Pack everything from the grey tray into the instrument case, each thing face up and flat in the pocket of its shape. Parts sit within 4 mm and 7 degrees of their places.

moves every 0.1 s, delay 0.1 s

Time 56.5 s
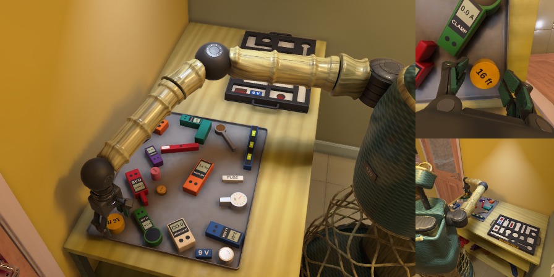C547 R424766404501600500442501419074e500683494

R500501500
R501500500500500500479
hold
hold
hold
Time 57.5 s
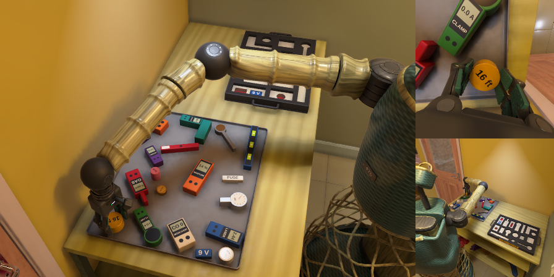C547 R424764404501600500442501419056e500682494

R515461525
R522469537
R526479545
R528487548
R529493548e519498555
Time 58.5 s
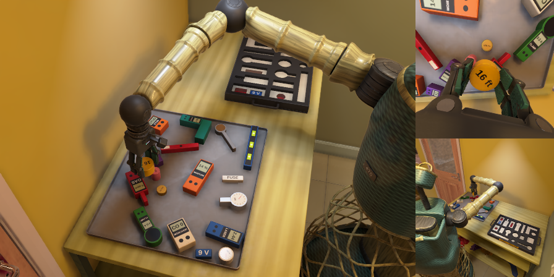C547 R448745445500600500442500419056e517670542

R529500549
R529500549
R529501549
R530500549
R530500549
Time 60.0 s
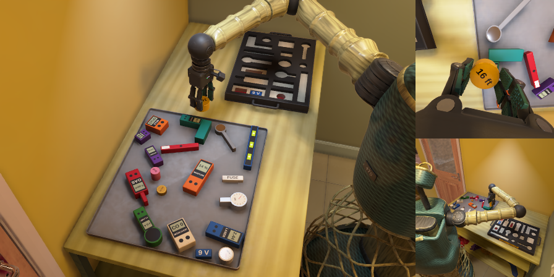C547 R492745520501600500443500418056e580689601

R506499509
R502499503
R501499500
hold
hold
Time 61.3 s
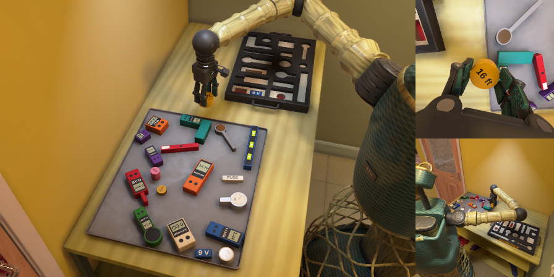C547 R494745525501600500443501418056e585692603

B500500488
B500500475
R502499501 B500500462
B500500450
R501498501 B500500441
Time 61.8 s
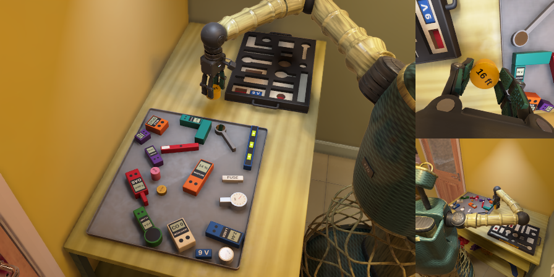C547 R503746539501600501436501423056e597692608

B501500433
R501499500500501500500 B501500428
R501499500 B500500424
B500500423
B500500426
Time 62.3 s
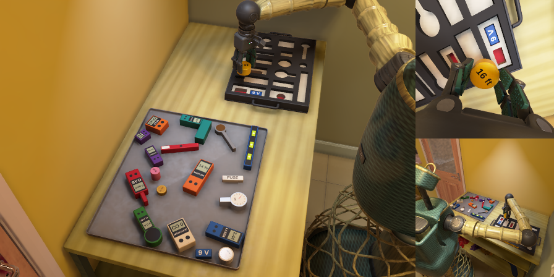C547 R537745577501600500417501444056e644692618

B500500430
B500500438
R499498497 B501500447
B501500457
R498499497 B500500468
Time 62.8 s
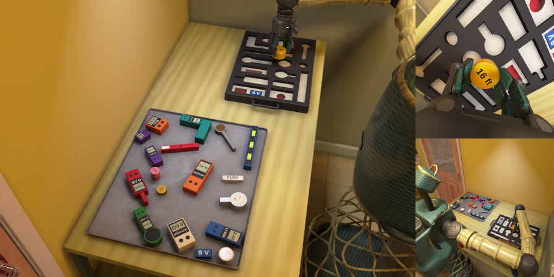C547 R575745602501600499407501464056e690692616

R498499497 B500500481
hold
R497499498
hold
R500499498
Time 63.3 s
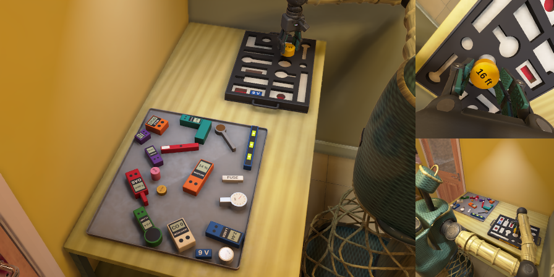C547 R582745605501600500405501469056e701691614

hold
hold
hold
hold
hold
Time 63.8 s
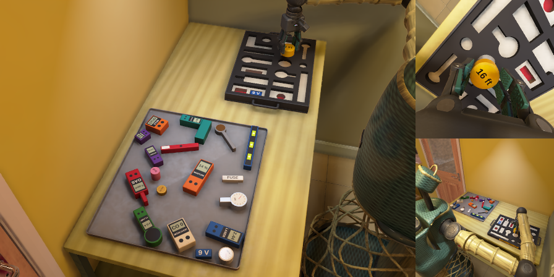C547 R582745605501600500405501469056e701692614

hold
R498503497
R498509496501499500500
R498515497
R499517499
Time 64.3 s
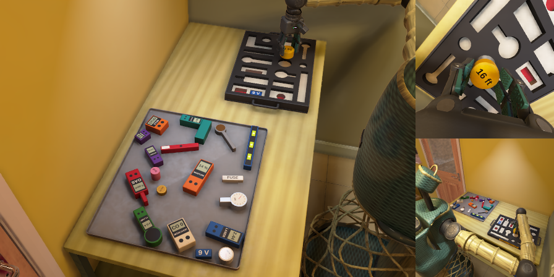C547 R582748604501600500405501468056e701692614

R500514501
R501509501
R500503499
hold
hold
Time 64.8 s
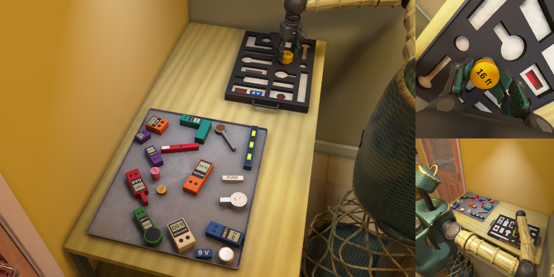C547 R582754605501600500405501468056e701692614

hold
hold
R500502500
R499504500
R499504499
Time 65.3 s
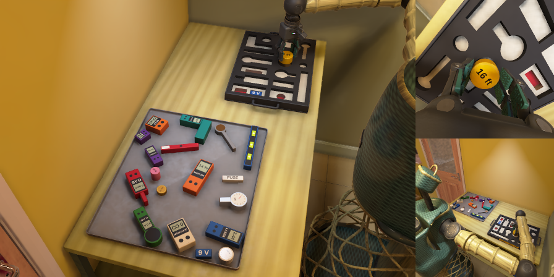C547 R582755604501600500405501468056e701692614

R500503499
R500504499
R500504500
R500504500
R500504499
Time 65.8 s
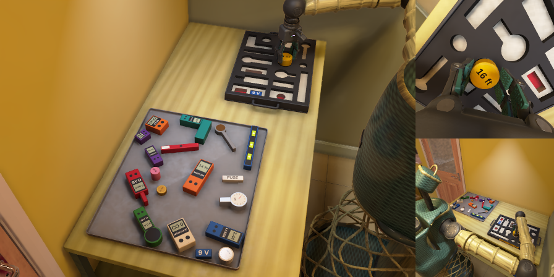C547 R581757605501600500405501468056e700692614

R500504499
R500504499
R500504499
R500504499
hold
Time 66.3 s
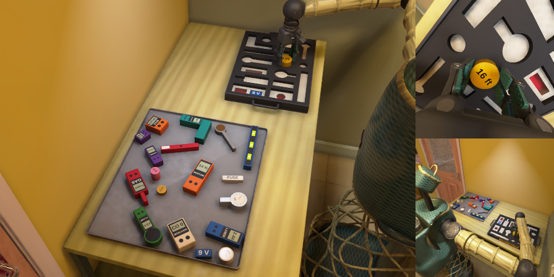C547 R581760604501600500405501468056e700693614

hold
hold
R500499499500501500510
R500499499500501500508
hold
hold
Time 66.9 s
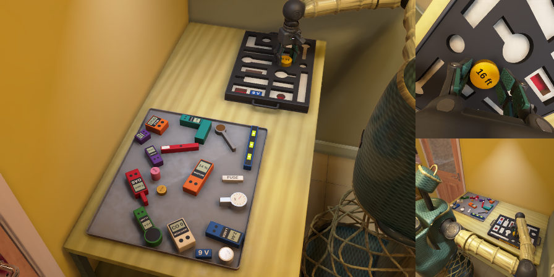C547 R581761604501600500405501469067e700693614

R500496500
R500490500
R496482494
R489477483
R479478472500500500481
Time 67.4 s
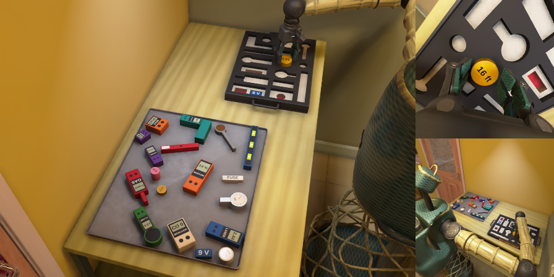C547 R581757604501600500405501469064e700692614

R472485462500501500500
R468492457500502500500
R467495455500503500500
R467497456500504500500e453484505
R467499455499504501500
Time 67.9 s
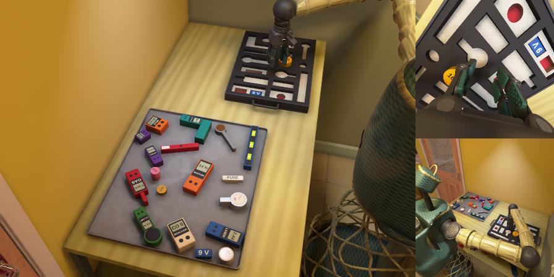C547 R567749584501600501404501471045e681683618

R467500455499503501500
R467499456500503500500
R466500455500503500500
R466500455499504501500e447487493
R468499456499504501500e448491491
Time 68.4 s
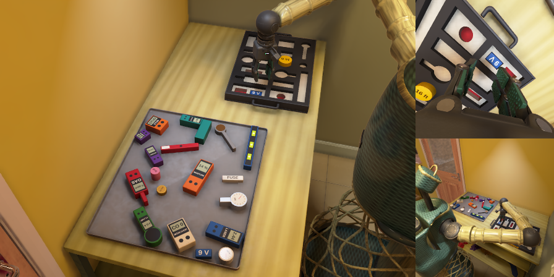C547 R549749560501600501403501478045e652674617

R468499456499503501500
R467500456500503501500
R466500455500504501500
R467499455499504500500
R467499456499503500500e450496479
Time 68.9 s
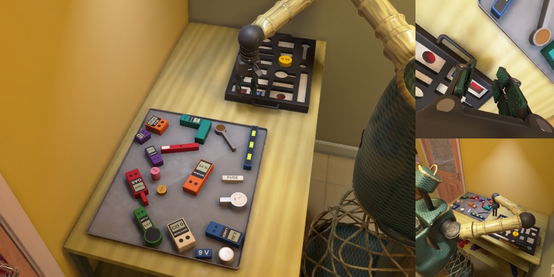C547 R531749536501600501401501485045e623667610

R467500456500503501500e451497477
R467500456500503501500e452496474
R467499456500504501500e453497472
R468500456500504500500e455496470
R468500456499503500500e457496468
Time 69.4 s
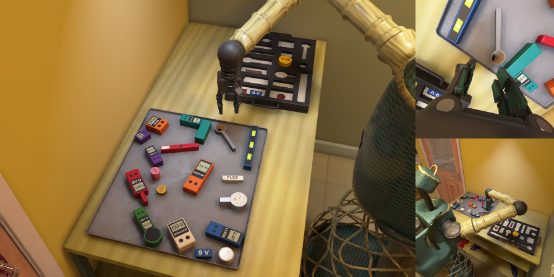C547 R513749512501600501400501491045e595665596

R467499456499503501500e459499467
R467499456500504501500e461502467
R468500456500504501500e462501464
R468500457500503501500e464500462
R467499456500503501500e466501461
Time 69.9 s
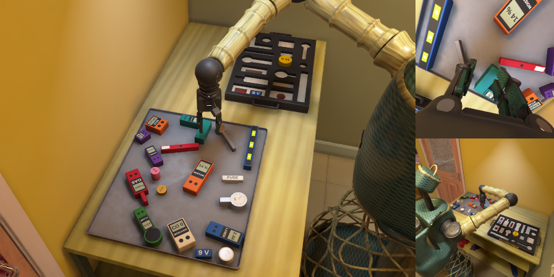C547 R496749489501600500400501498045e572664576

R467499456500503501500e467504460
R467500457499503501500e469505459
R467501457499504501500e471506458
R468501457500504501500
R468501457500503501500
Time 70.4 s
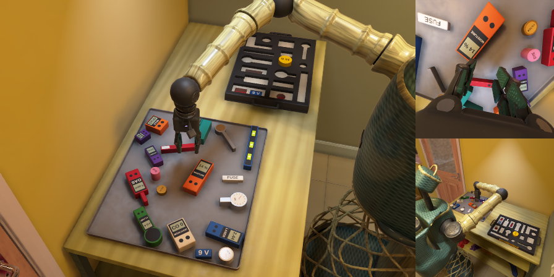C547 R478750465501600500400501504045e555666554

R468503457500503501500
R470506461500503501500
R474508466
R479510473500501501500
R484512481
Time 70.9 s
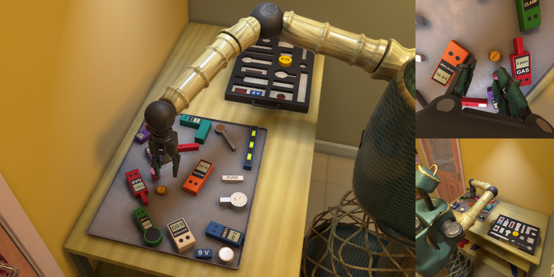C547 R462752443501600500400501510045e542671529

R490513490
R496511497
R499506500
R500502500
hold
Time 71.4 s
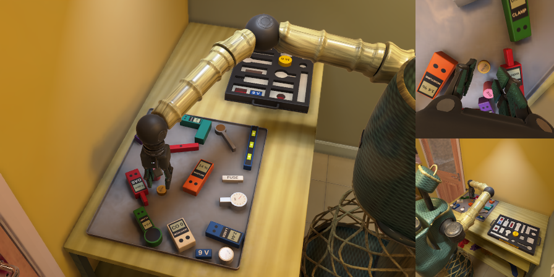C547 R457758437500600500401500510045e539675521

hold
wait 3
R501500501
hold
hold
hold
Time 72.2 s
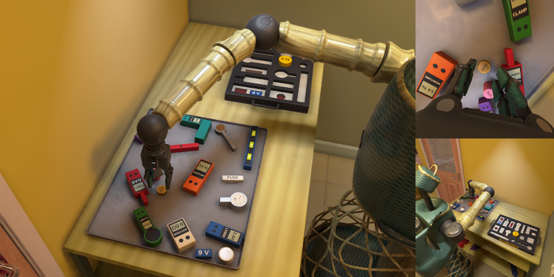C547 R457758437500600500401500510045e539675522

R501505499
R502510499
R501514499500499500500
R500516499
R500515499
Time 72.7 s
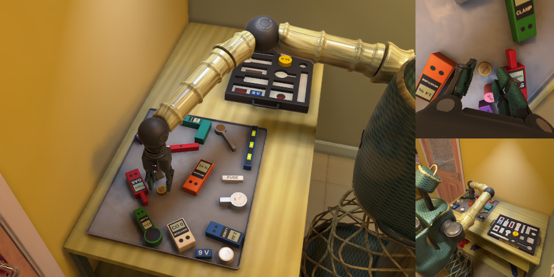C547 R458762437500600500400500510045e539677521

R500512500
R500507500
R501504500
hold
hold
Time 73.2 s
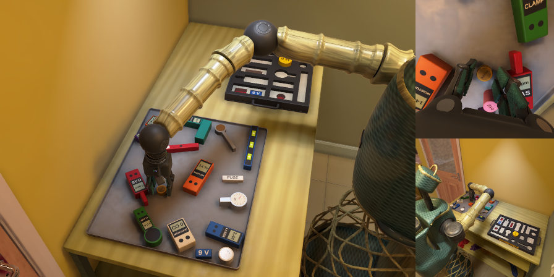C547 R458767437500600500400500509045e539680521

R500500500500500500484
hold
hold
hold
R500498500
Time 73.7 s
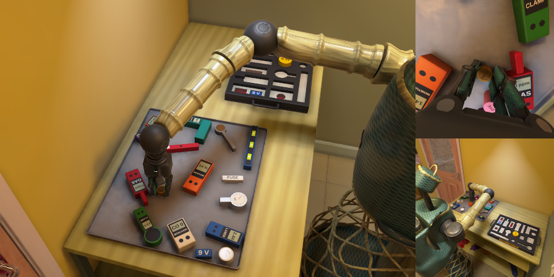C547 R458767437500600500400500509032e539681521

R500493500500500500496
R501485500
R504473503
R508463508
R518463518
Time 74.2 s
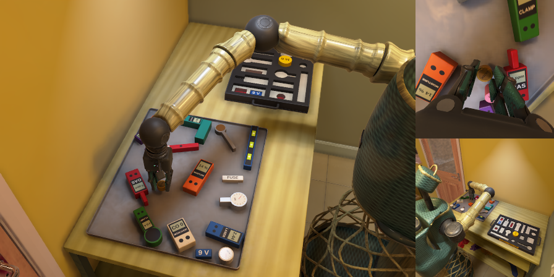C547 R459759438500600500400500509031e540677522

R528469528500501499500
R534478535
R536486537500501499500
R538493538500502499500
R539496539
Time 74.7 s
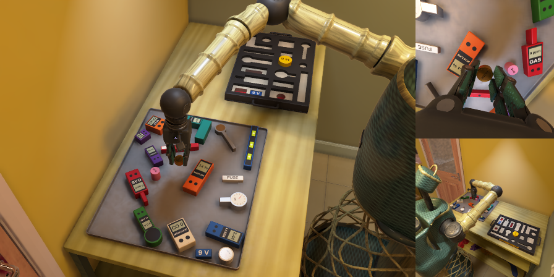C547 R475746454499600500401499511031e549665542

R539499539500502499500
R539500539
R538500539500502499500
R539501539
R539501539500501499500e535500540
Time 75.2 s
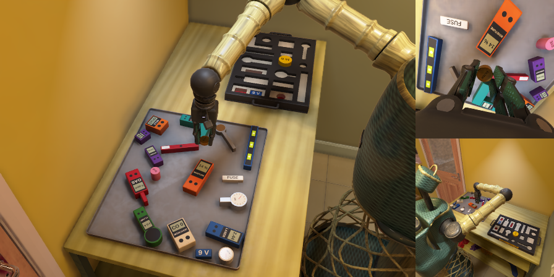C547 R496745475499600500401499514031e565660566

R538500539500502499500e537502539
R538501539
R539501539500502499500
R539501539
R539500539501502499500
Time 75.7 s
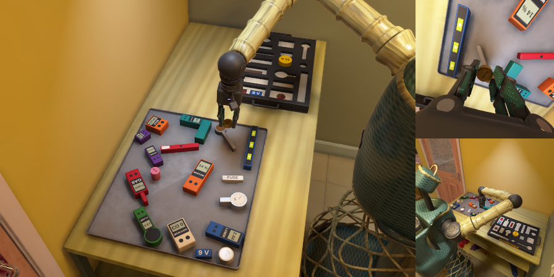C547 R516745496499600499401500517031e586659587

R539500539
R538501539500502499500e549507530
R538501539e551511529
R539501539500502499500e554510527
R539500539e555510523
